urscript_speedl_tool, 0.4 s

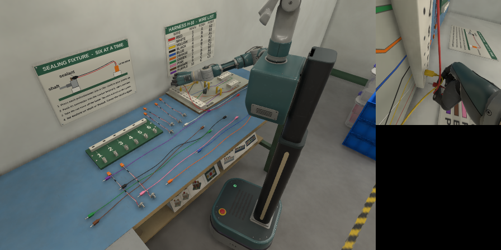R -93 734 1267, -64 43 64, -74 -12 -66, 0, tips 17 35 106, 19 55 109, 7 45 62, -11 44 55, -22 42 50. Base. Camera 1608, -1 65 76, 100 1 0

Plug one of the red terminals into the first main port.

speedl(in_tool([0.018, -0.003, 0.007, 0.00, -0.01, 0.01]), a=5)
rq_move(255)
set_thumb([0.000, 0.000, 0.000])
set_index([0.000, 0.000, 0.000])
set_middle([0.000, 0.000, 0.000])
set_ring([0.000, 0.000, 0.000])
set_little([0.000, 0.000, 0.000])
set_base([0.000, 0.000, 0.000])
